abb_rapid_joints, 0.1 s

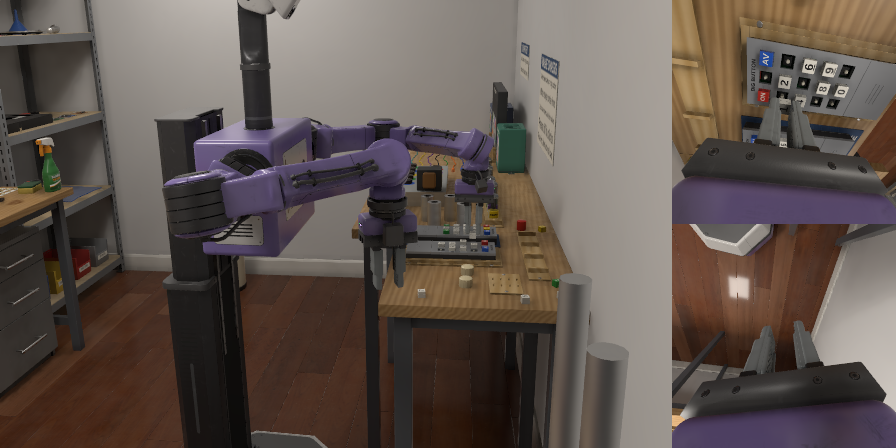R joints 151 81 38 131 66 112 -102, 374 -308 141, 0 0 -100, 92 38 0, 28. L joints 84 54 96 99 -56 -112 172, 519 249 72, -1 1 -100, -100 0 1, 15. Torso joints 674. Base. Camera 524 -1441 589, -20 94 -29, 98 20 -3
T_ROB_R: MoveAbsJ [151.5,80.6,38.1,130.9,65.9,111.6,-102.4], vmax, fine, tool0;
T_ROB_R: g_MoveTo 27.9;
T_ROB_L: MoveAbsJ [84.4,54.2,95.6,99.4,-56.1,-112.5,171.8], vmax, fine, tool0;
T_ROB_L: g_MoveTo 14.7;
Set_torso [673.7];
Set_base [0.0,0.0,0.0];

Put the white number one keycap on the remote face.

T_ROB_R: MoveAbsJ [151.7,80.5,38.2,130.9,66.1,111.9,-102.6], vmax, fine, tool0;
T_ROB_L: MoveAbsJ [84.6,53.7,93.9,98.9,-57.8,-109.7,171.7], vmax, fine, tool0;
T_ROB_L: g_MoveTo 0.3;
Set_torso [672.1];
